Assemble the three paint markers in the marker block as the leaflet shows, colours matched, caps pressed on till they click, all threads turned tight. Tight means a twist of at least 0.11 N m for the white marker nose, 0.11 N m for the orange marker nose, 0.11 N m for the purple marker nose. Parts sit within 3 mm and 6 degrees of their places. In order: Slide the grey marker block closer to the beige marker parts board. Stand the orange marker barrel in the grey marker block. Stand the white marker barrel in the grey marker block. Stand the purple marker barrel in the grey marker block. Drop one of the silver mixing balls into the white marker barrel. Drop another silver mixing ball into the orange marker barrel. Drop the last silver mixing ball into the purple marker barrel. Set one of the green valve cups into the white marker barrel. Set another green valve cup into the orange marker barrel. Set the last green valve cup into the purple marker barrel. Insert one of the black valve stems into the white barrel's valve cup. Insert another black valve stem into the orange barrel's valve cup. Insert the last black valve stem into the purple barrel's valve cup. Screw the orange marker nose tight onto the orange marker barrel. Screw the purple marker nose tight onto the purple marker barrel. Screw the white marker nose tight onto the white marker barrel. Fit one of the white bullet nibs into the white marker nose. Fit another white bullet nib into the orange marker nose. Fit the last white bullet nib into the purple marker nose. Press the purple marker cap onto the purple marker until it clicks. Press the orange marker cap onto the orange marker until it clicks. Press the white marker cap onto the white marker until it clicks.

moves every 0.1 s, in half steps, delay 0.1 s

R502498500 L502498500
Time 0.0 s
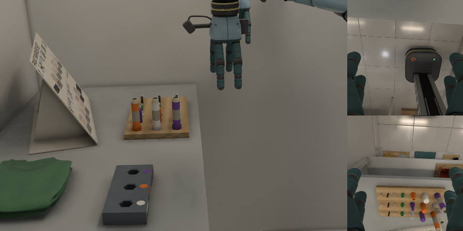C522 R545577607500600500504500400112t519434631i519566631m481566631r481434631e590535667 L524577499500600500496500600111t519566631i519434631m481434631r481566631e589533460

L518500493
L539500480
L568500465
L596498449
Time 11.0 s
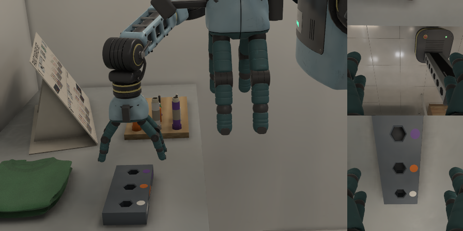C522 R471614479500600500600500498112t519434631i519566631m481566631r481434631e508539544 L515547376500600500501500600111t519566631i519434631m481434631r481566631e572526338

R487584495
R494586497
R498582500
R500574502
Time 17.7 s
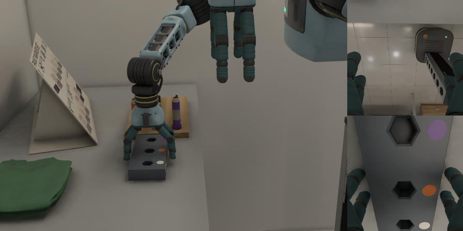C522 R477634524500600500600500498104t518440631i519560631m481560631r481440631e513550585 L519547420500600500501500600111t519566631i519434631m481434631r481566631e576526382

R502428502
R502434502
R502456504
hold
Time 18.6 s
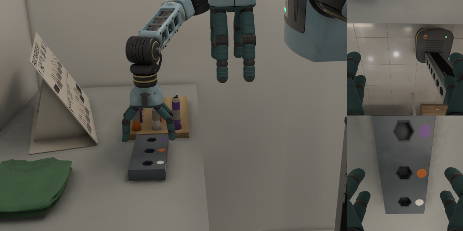C522 R477621524500600500600500498104t518440631i519560631m481560631r481440631e512544589 L519547420500600500501500600111t519566631i519434631m481434631r481566631e576526382

R499468508500504500500
R492448523500508500500t500512500i500488500m500488500r500511500
R486434542500512500500t500511500i500488500m500488500r500511500
R479430568500518500500t500511500i500488500m500488500r500511500
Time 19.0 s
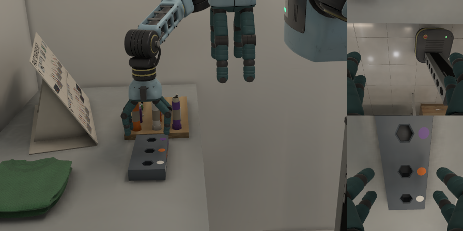C522 R476616525500600500600500496079t518453631i519548631m481548631r481451631e512542590 L519547420500600500501500600111t519566631i519434631m481434631r481566631e576526382

R471432591500524500500t500512500i500488500m500488500r500511500
R466442608500528500500t500511500i500488500m500488500r500511500
R463454616500530500500t500512500i500488500m500488500r500511500
R462468620502530500500t500507500i500489500m500489500r500512500
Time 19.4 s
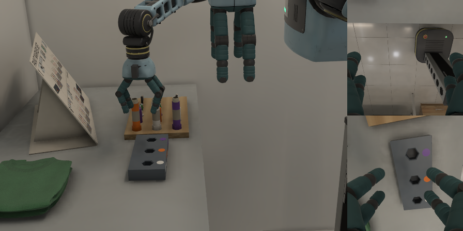C522 R472606539500600499599500483050t518468631i519534631m481534631r481464632e515537599 L519547420500600500501500600111t519566631i519434631m481434631r481566631e576526382

R460482621502528500500t500506500i500495500m500495500r500511500
R465498610502524500500i500495500m500495500r500506500
R471510593500518500500t500504499i500495499m500495499r500504499
R480518566500512500500t500510497i500486496m500485496r500512496
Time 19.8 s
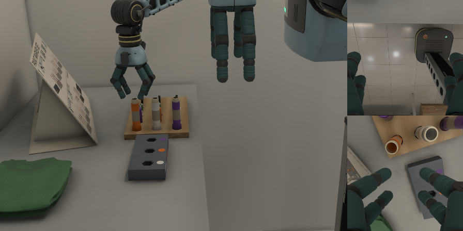C522 R465604557500600500595500468035t518475631i519526631m481526631r481474632e520534608 L519547420500600500501500600111t519566631i519434631m481434631r481566631e576526382

R488522541500508500500t500501500i500499500m500499500r500501500
R496518520t500498501
R501510510
hold
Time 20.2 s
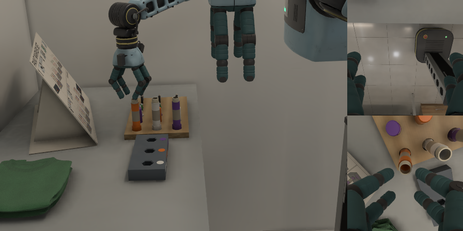C522 R463607564500600500593500464029t518477631i519522631m481522631r481477631e522536611 L519547420500600500501500600111t519566631i519434631m481434631r481566631e576526382

Rr500499500
hold
hold
R502514498
R502530496
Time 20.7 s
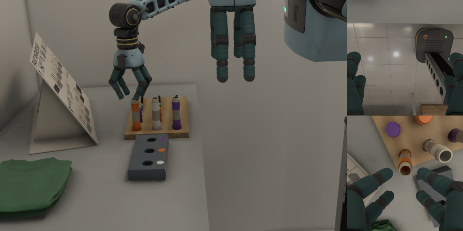C522 R463607564500600500593500464031t518476631i519524631m481524631r481476631e522536611 L519547420500600500501500600111t519566631i519434631m481434631r481566631e576526382

R502542496
R500544498
R502536500e493508489
R502526500500500502500
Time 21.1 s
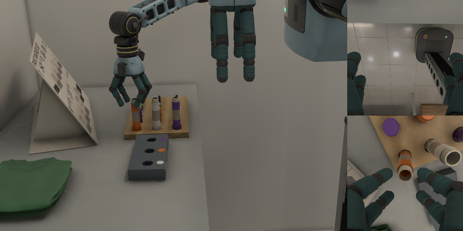C522 R463613564500600500593500464031t518476631i519524631m481524631r481476631e522538610 L519547420500600500501500600111t519566631i519434631m481434631r481566631e576526382

hold
hold
hold
hold
Rt500513500i500488500m500488500r500512500
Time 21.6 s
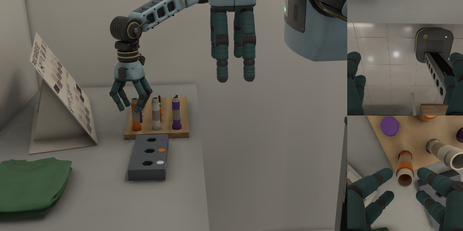C522 R463616563500600500593500464031t518476631i519524631m481524631r481476631e521538609 L519547420500600500501500600111t519566631i519434631m481434631r481566631e576526382

hold
Rt500509500i500489500m500489500r500512500
Rt500504498i500493497m500495498r500505498
Rt500509494i500484492m500490494r500510494
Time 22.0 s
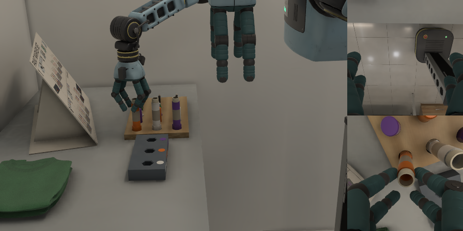C522 R463616563500600500593500464018t518484633i519519633m481513631r481486631e521538609 L519547420500600500501500600111t519566631i519434631m481434631r481566631e576526382

Rt500515492i500476488m500483490r500516490
R502492500i500477489m500486492
R504476500t500516494i500476489m500489494r500512494
R504460498t500515494m500489495r500511495
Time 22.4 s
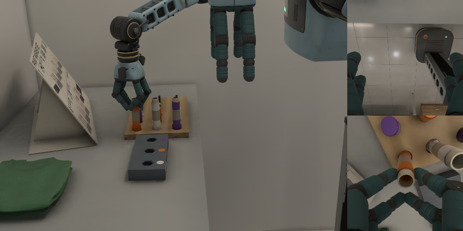C522 R463616563500600500593500464017t518485630i519517631m481505627r481494627e521538609 L519547420500600500501500600111t519566631i519434631m481434631r481566631e576526382

R504450496
R508446481
R512448461500502500500
R519454432
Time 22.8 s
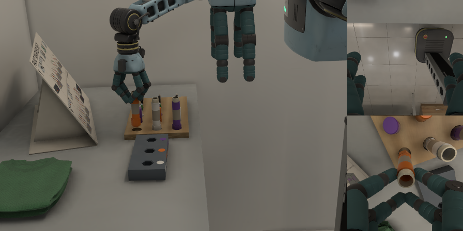C522 R463609562499600500593501464016t518485630i519517631m481505627r481494627e521536610 L519547420500600500501500600111t519566631i519434631m481434631r481566631e576526382

R525460405
R531470386500502498500
R534480376
R536490374500504498500
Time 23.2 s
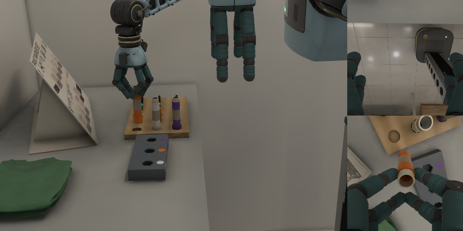C522 R467602550499600500593501463016t518485630i519517631m481505627r481494627e518534605 L519547420500600500501500600111t519566631i519434631m481434631r481566631e576526382

R536498374
R535508382
R530518397
R524526419
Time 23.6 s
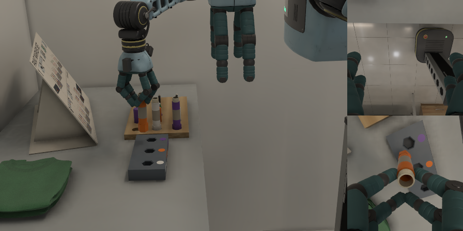C522 R472602530500600501592500462016t518485630i519517631m481505627r481494627e512535593 L519547420500600500501500600111t519566631i519434631m481434631r481566631e576526382

R517530448
R511526473498502502500
R507516489
hold
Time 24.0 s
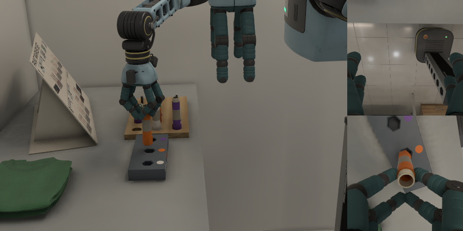C522 R474606519500600500592500461016t518485630i519517631m481505627r481494627e510538585 L519547420500600500501500600111t519566631i519434631m481434631r481566631e576526382

hold
hold
R503504506498494496500
R503510508495488494500
